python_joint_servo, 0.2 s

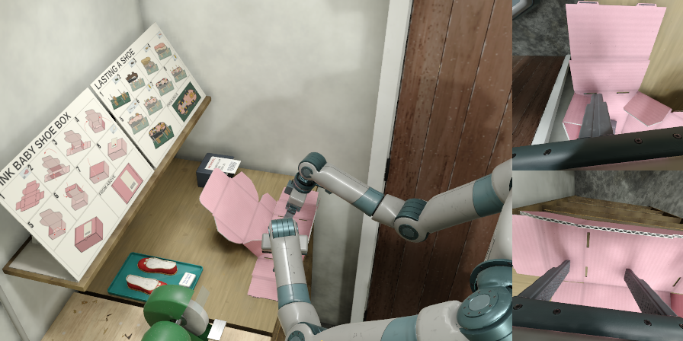R joints 35 5 -2 71 11 -87 -15, 760 -256 898, 32 9 -94, -27 96 0, 110. L joints 46 7 -57 77 46 -72 -11, 664 -97 915, 21 -41 -89, 89 45 0, 0. Torso joints 891. Base. Camera 103 865 2159, 44 -64 -63, -84 -54 -4
right.servo_j([0.619, 0.096, -0.039, 1.239, 0.195, -1.527, -0.258])
right.gripper.move(0.110)
left.servo_j([0.797, 0.116, -0.999, 1.338, 0.798, -1.254, -0.190])
left.gripper.move(0.000)
torso.move(0.891)
base.move(0.000, 0.000, 0.000)

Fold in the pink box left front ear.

right.servo_j([0.614, 0.093, -0.042, 1.204, 0.194, -1.498, -0.265])
left.servo_j([0.861, 0.028, -1.037, 1.172, 0.891, -1.251, -0.392])
torso.move(0.890)
